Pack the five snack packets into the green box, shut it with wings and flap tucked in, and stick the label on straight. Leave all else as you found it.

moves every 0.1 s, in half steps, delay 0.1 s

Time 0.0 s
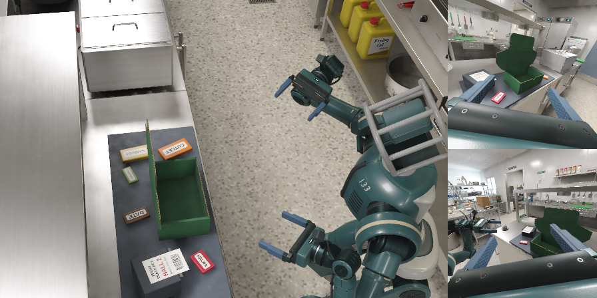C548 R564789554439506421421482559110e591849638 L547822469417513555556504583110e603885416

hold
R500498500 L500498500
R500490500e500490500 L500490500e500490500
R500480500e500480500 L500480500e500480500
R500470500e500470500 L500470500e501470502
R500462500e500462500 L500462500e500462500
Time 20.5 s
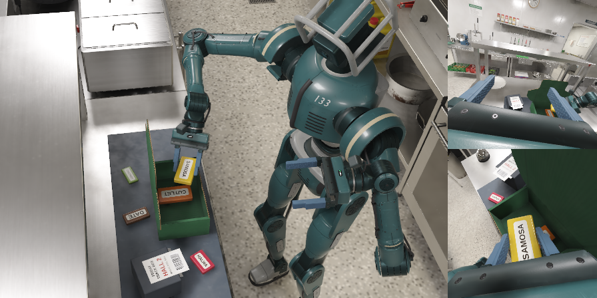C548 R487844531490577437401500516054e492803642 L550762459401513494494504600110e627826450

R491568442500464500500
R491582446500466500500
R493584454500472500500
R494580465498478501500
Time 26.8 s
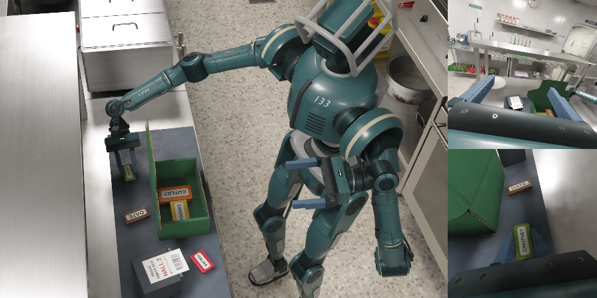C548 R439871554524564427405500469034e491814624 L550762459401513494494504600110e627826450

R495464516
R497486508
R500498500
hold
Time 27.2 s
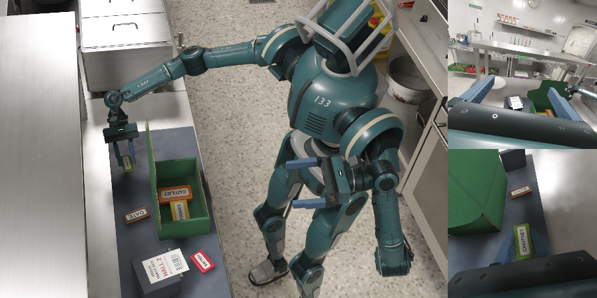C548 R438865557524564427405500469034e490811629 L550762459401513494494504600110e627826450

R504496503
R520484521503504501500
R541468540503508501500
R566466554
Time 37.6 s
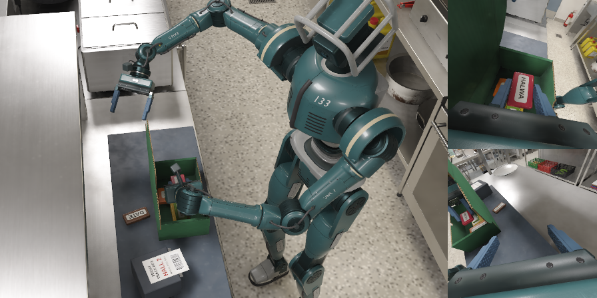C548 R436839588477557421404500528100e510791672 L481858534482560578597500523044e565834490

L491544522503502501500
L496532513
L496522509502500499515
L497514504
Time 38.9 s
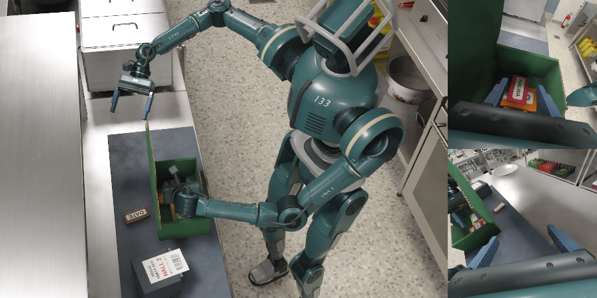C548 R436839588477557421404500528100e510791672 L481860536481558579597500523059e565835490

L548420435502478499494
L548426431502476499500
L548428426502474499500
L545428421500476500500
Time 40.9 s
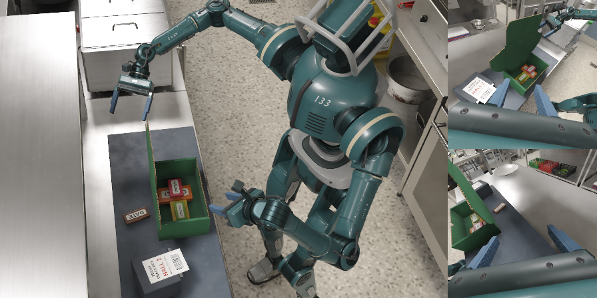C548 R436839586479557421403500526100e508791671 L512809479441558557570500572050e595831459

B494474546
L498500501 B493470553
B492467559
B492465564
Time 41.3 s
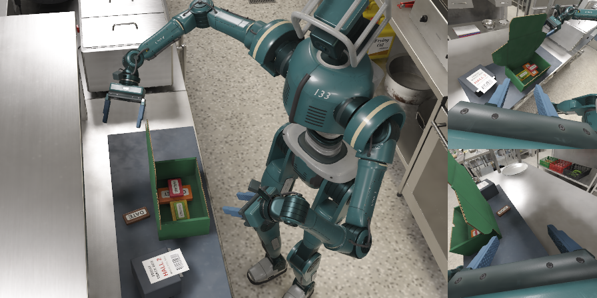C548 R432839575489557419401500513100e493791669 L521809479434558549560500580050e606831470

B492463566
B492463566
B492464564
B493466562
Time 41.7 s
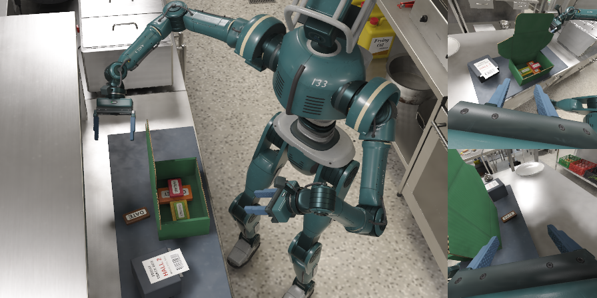C548 R429839558505557418400500494100e470791661 L535809481426557535543500590050e620831488

B493469557
B494473549
B495477541
B496483531
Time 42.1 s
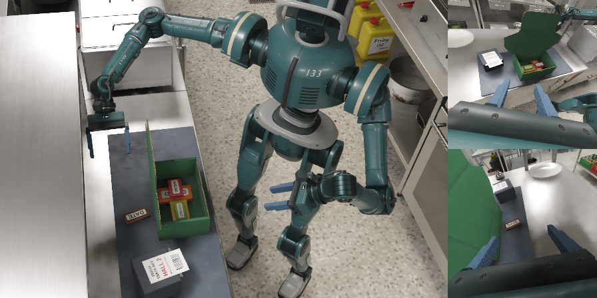C548 R428839542519557420403500477100e452791651 L546809484421558522528500596050e629831505

B497489521
hold
hold
hold
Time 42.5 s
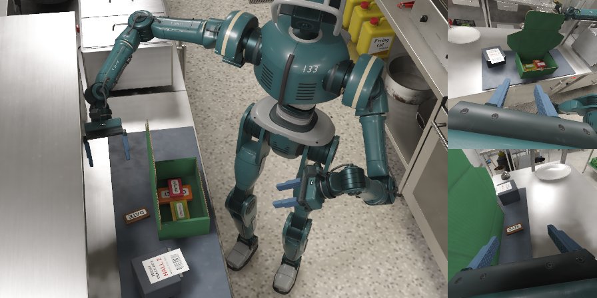C548 R429839536524557422404500471100e446791646 L550809486420558517521500598050e632831513

hold
hold
R519536484500492500500
R536574466500484500500
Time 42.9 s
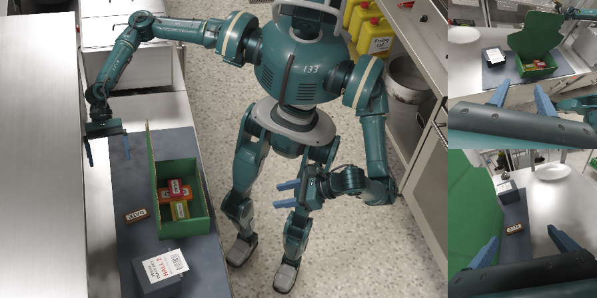C548 R429839536524557421404500471100e446791647 L550809486420558517521500598050e632831512

R544594459500480500500
R542590463500480500500
R536576466500484500500
R528556468500490500500
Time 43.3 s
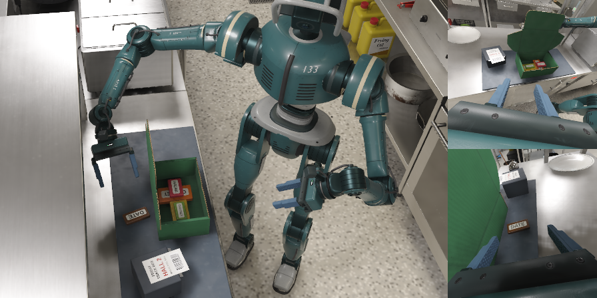C548 R437856529534557425409500459100e446801636 L550809485420558517521500598050e632831512

R517530480
hold
R500500500
hold
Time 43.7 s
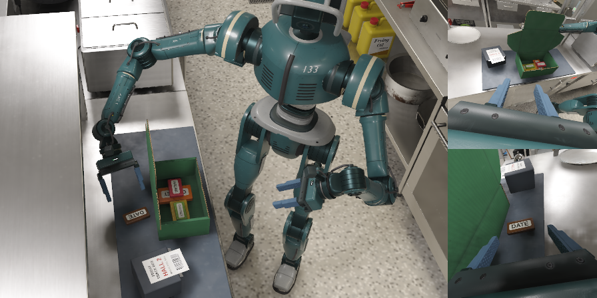C548 R442863524537557427411500455100e447807631 L550809485420558517521500598050e632831512

R501502497
R510514484
R519528470
R523536461
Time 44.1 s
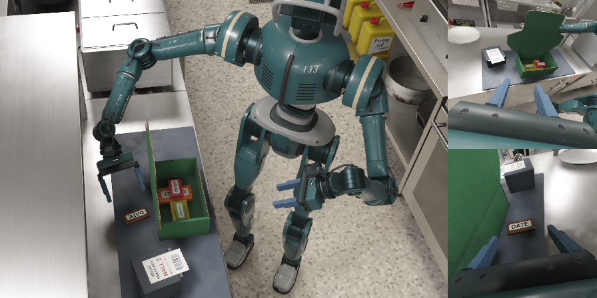C548 R442865523537557427411500455100e447807629 L550809486420558517521500598050e632831512

R523536461
R519530466
R513524473
R511518481500500500500
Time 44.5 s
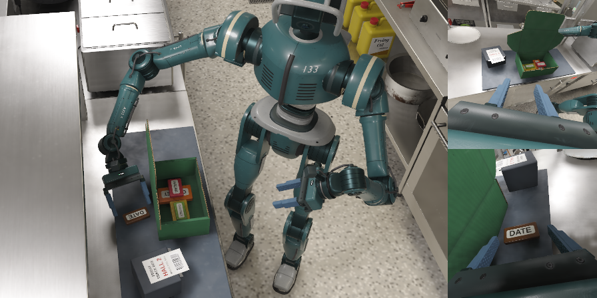C548 R447872515537557427411500454100e449813622 L550809486420558517521500598050e632831512

R509514487
R504508491
hold
hold
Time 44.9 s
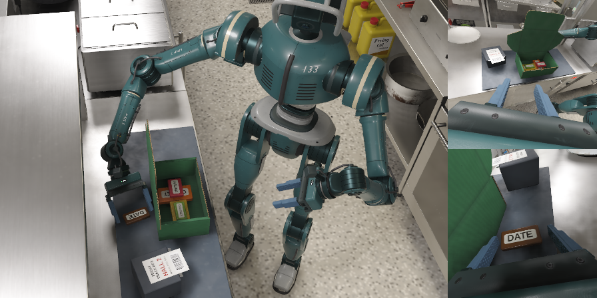C548 R449875512538557427411500454100e450815618 L550809486420558517521500598050e632831512

R498500501500500500474
hold
hold
hold
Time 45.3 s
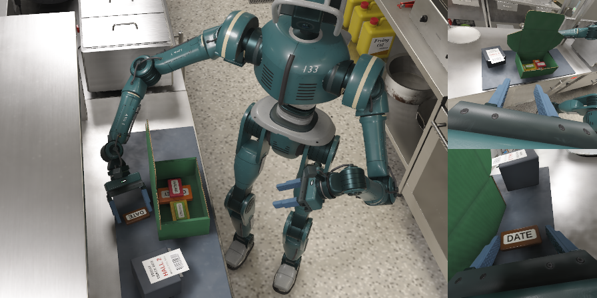C548 R449875512537557427411500454088e450815618 L550809486420558517521500598050e632831512

hold
hold
R501498502500500500494
R497486508
R491470518
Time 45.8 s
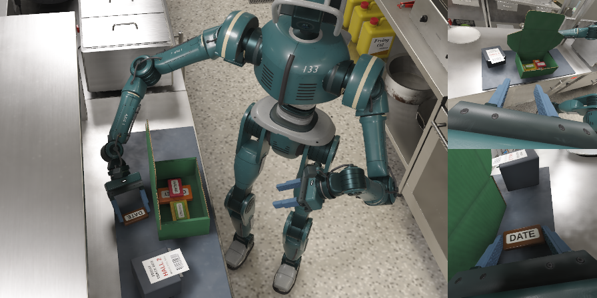C548 R449874512538557427411500454079e450815618 L550809486420558517521500598050e632831512

R486454525
R485448528
R490464521
hold
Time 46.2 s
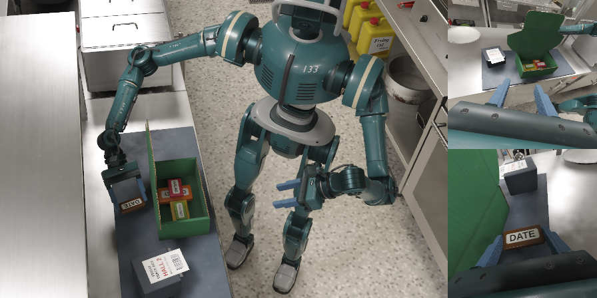C548 R446865517537557427411500455079e447810624 L550809486420558517521500598050e632831512

hold
hold
hold
R483484529501500502500
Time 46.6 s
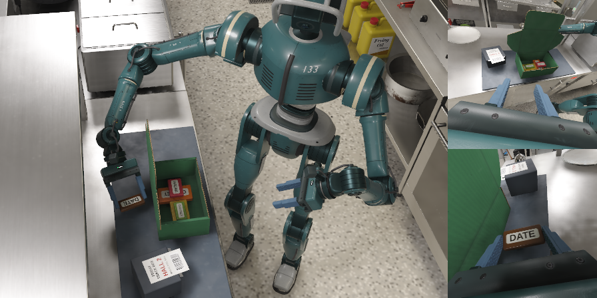C548 R446865518538557427411500454079e447809626 L550809486420558517521500598050e632831512

R466468562504500503500
R458460589506502504500
R460464599509502504500
R468462604512502505500
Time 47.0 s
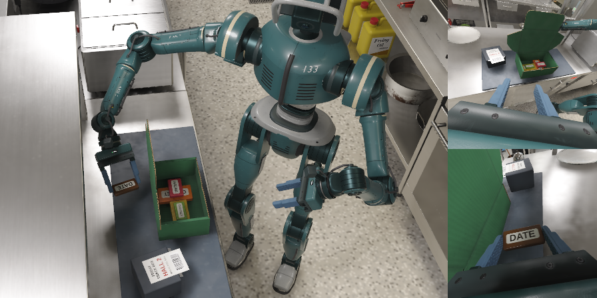C548 R439859531535560429410500456079e446803635 L550809486420558517521500598050e632831512

R475460605516504505500
R486456606520504508500
R497452605522504509500
R510448603522506509500
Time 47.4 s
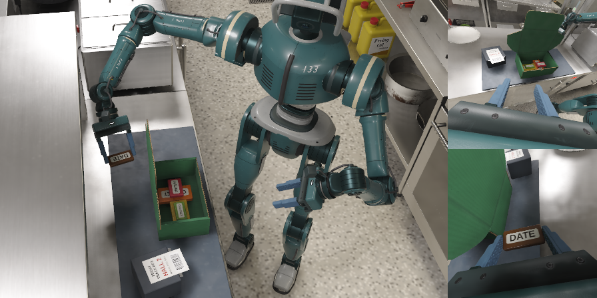C548 R434850554530570436409500458079e447788652 L550809486420558517521500598050e632831512

R521444599522506509500e541420571
R537442591522504509500e548428568
R554442580520502508500
R572442562517502507500
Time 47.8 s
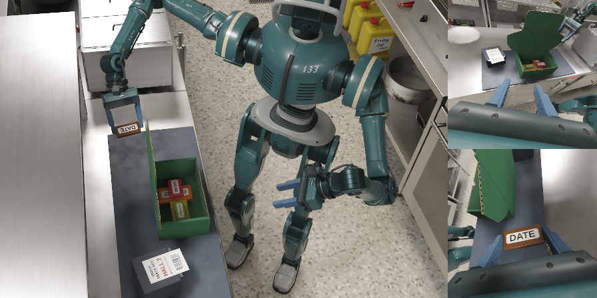C548 R440838574522582446407500462079e456771667 L550809486420558517521500598050e632831512

R585444544516500505500
R597450518513500504500
R602460493511500504500
R597474462510498502500
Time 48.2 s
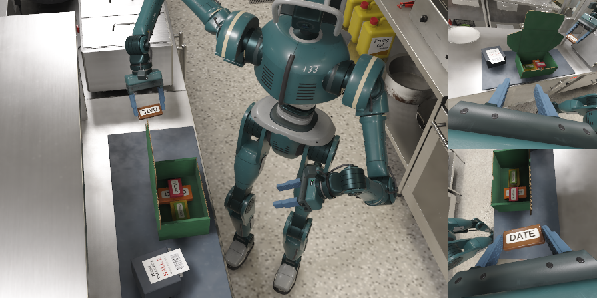C548 R458827582517588455407499463079e466759676 L550809486420558517521500598050e632831512

R587486438510498502500
R567500428507500501500
R549508428503502501500
R539514426
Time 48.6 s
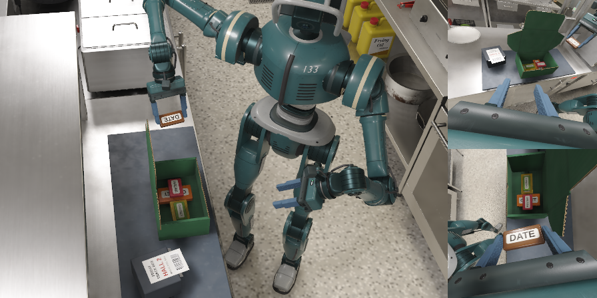C548 R475825569516591461407500462079e457764667 L550809485420558517521500598050e632831512

R532522421495506498500
R527530412492508497500
R524542405484508495500
R519554401477510494500
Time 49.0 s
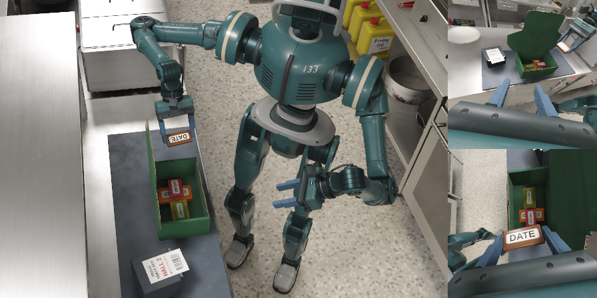C548 R482830552516589457406500466079e447796647 L550809486420558517521500598050e632831512

R512566404469512491500
R507572407466514490500
R501580414464512491500
R499584422464510491500
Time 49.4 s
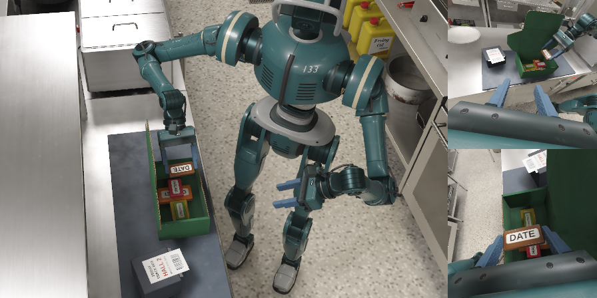C548 R484844531517576438403500475079e450814636 L550809486420558517521500598050e632831512

R497584437470508493500
R499578449475506495500
R499562462481504498500
R498548474488502499500
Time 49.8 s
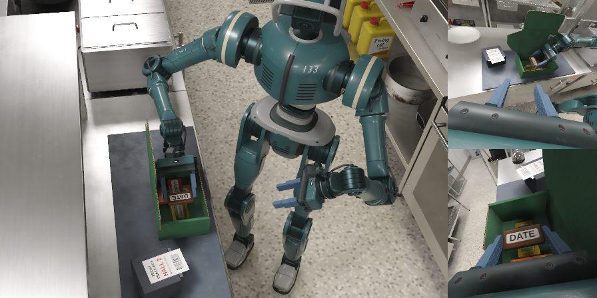C548 R484861518516562423402501480079e458827635 L550809486420558517521500598050e632831512

R499534485493500499500
R501526488496498500513
R499514494
R501504497
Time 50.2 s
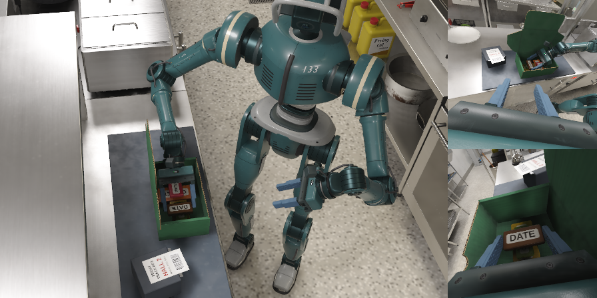C548 R484868515517558420402500480084e461832633 L550809486420558517521500598050e632831512

hold
hold
hold
R499472507
R499442516
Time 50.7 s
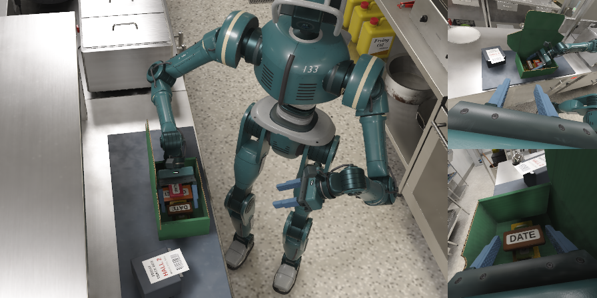C548 R484868515517558420402500480092e462833633 L550809486420558517521500598050e632831512

R508414521500496500500
R519400520500492500487
R535394511500484500500
R548396502500476500479
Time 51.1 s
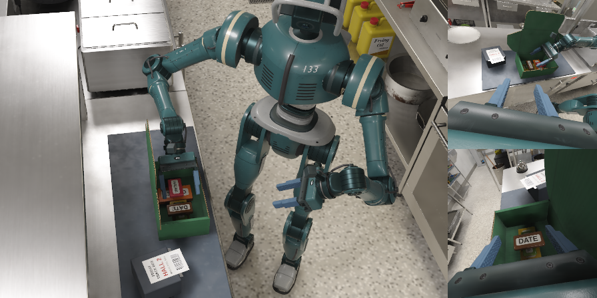C548 R486851519519558420403500477090e457826635 L550809486420558517521500598050e632831512

R559404492502468499500
R563408486502464499500
R550408475499462498500
R530406467496464497500
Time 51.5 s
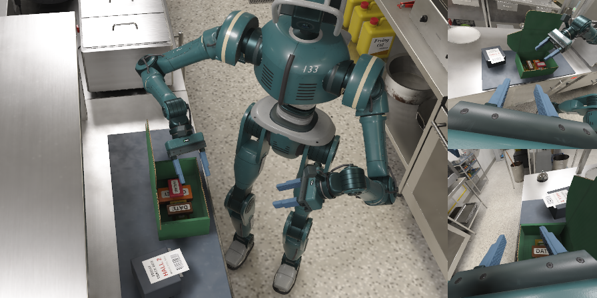C548 R497831518535558427410500457069e453821626 L550809486420558517521500598050e632831512

R519408463496464497500
R516414465500466500500
R511446478500478500500
R504480491500490500500
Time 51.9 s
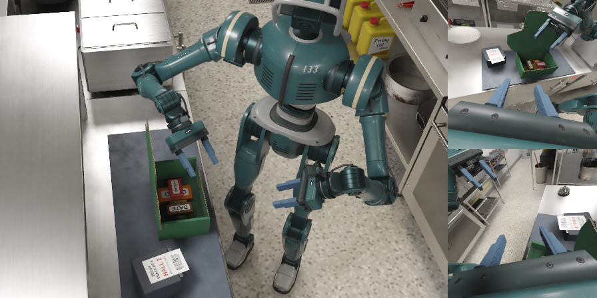C548 R502811511553557437424500435069e452816608 L550809486420558517521500598050e632831512

R500498500
hold
hold
B500503496
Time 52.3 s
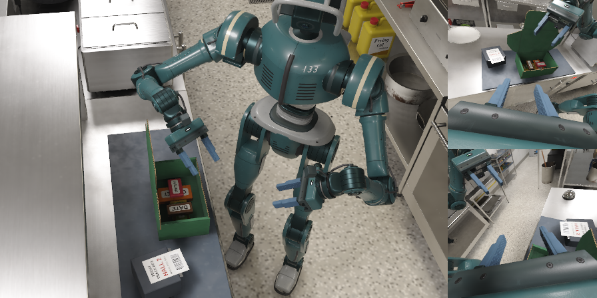C548 R503808510556557440427500432069e452815605 L550809486420558517521500598050e632831512

B501507488
B502511479
B502515471
B502520463
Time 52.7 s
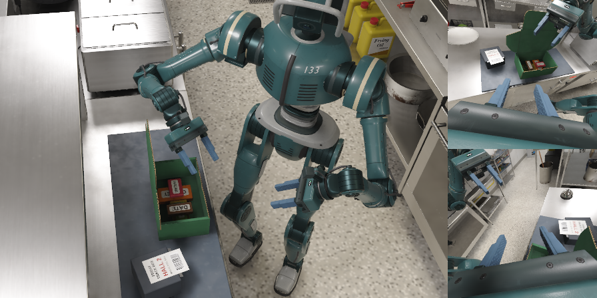C548 R502809511554557438424500434069e454815608 L548809485421558520524500597050e631831509

B503524456
B504527450
B505530444
B505533438
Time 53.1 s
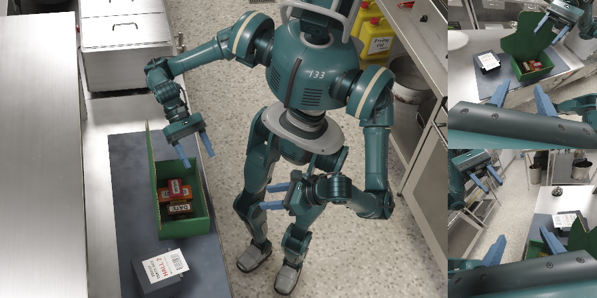C548 R498809515546557432417500444069e463815617 L541809484424558529536500593050e626831497

B506535434
B506537431
B506538429
B506538428
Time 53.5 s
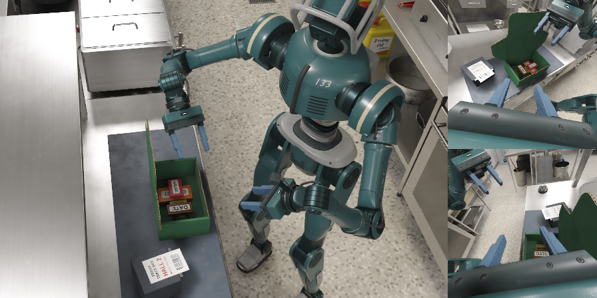C548 R493809522532557424408500461069e478815629 L529809484431558543553500585050e615831481

B506538428
B506538429
B506537431
B506535434
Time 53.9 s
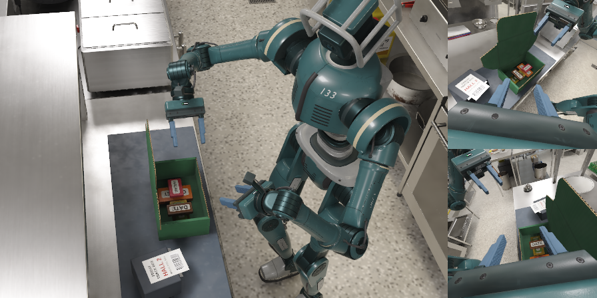C548 R490809532515557419402500482069e497815640 L517809486442558557570500571050e600831465

B506533438
B505530443
B504527449
B503524456
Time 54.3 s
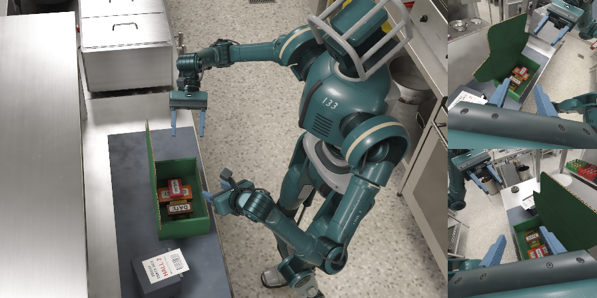C548 R488809540500557418400500500069e515815645 L506809490453558567582500557050e584831455

B502520463
B502516471
B501511479
B501506487
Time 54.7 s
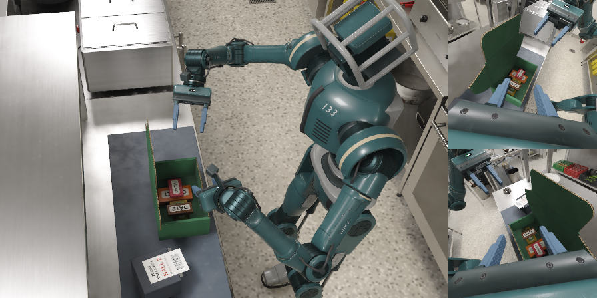C548 R488809545491557419401500511069e527815646 L500809494461558572588500548050e574831449

hold
hold
hold
hold
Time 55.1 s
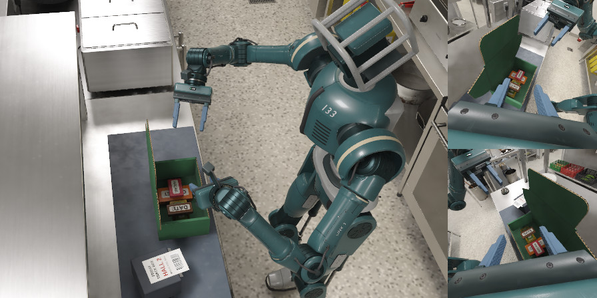C548 R488809547489557419401500514069e529815646 L499809495463558573589500546050e571831449

R500502500 L500502500
R500510500e500510500 L500510500e500510500
R500524500e500524500 L500522500e500524500
R500538500e500538500 L500538500e500536500
R500548500e503544501 L500548500e503544501
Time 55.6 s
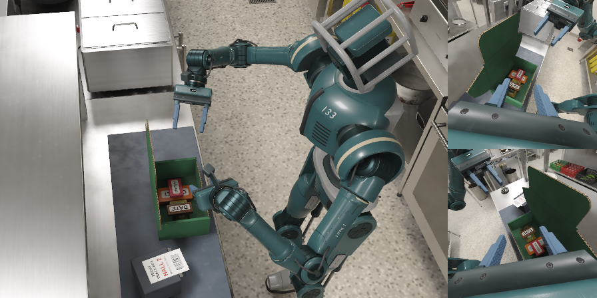C548 R488811547489557419401500514069e529817646 L499811495463558573589500546050e571833449

R500550500e503546501 L500552500e504546500
R500548500e503544501 L500548500e504546500
R500544500e500542500 L500544500e502542499
R500544500e500542500 L500542500e500542500
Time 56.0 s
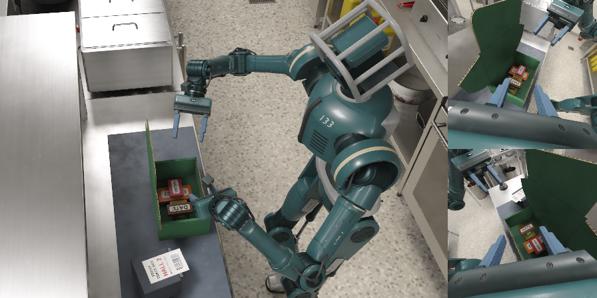C548 R488821547489557419401500514069e530827647 L499822495463558573589500546050e572843449

R500542500e500542500 L500540500e498542501
R500540500e500542500 L500540500e498540501
R500538500e500540500 L500538500e497538499
R500540500e500540500 L500540500e499540498
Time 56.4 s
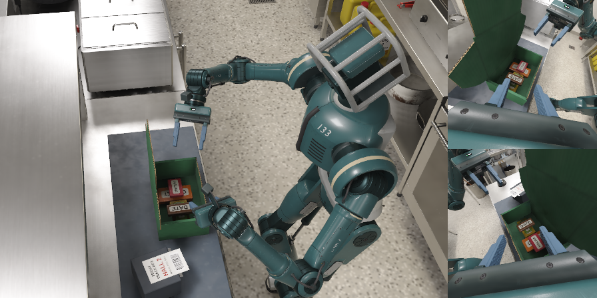C548 R488830547489557419401500514069e530836647 L499831495463558573589500546050e572852449

R500542500e500542500 L500542500e500542500
R500540500e500540500 L500540500e498542501
R500530500e496536497 L500530500e493536499
R500516500e495524498 L500516500e493522499
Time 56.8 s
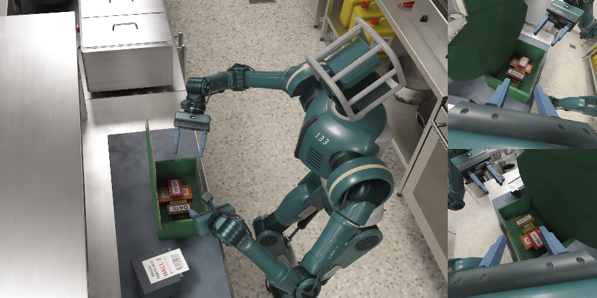C548 R488839547489557419401500514069e530844647 L499839495463558573589500546050e572861449

hold
hold
hold
hold
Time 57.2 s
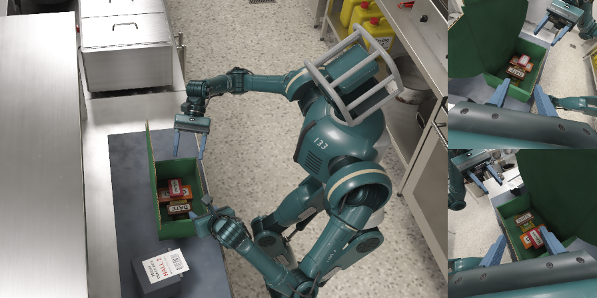C548 R488841547489557419401500514069e529847646 L499841495463558573589500546050e571863449

R497498504 L497500495
R482478522504494500500 L485488465495504498500
R465458545511486499489 L472472436490508494497e476436461
R456448558515482499500 L459462424485512492500e466404450
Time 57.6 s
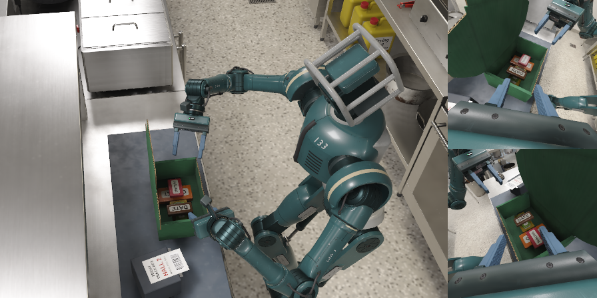C548 R486839548490558419401500512069e528846646 L498840492464559572589501545050e570861448

R455448561515482499481 L452458428480514492488e460388457
R453448562518484500500 L447456440478518491500e451372473
R450452561520486499486 L442458449476518492500e447370493
R440460555521486501500 L439466459474518493500e442374518
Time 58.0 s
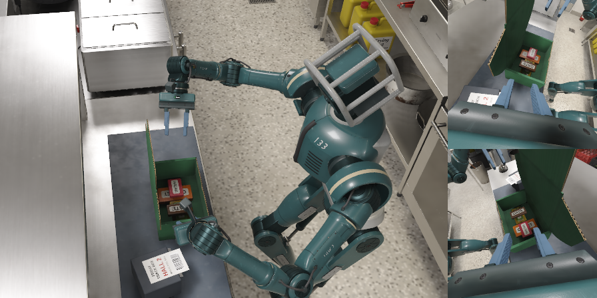C548 R477828561500567426400500500045e522835644 L488832477476570567594499534036e561838439

R428474548523484502500 L437476474472518494500e441386543
R418492537524482503500 L443496498475514495500e445420555
R420510523524482503500e479462459 L454514516480510497500e457458556
R440528501521486503500 L473518518488506499500
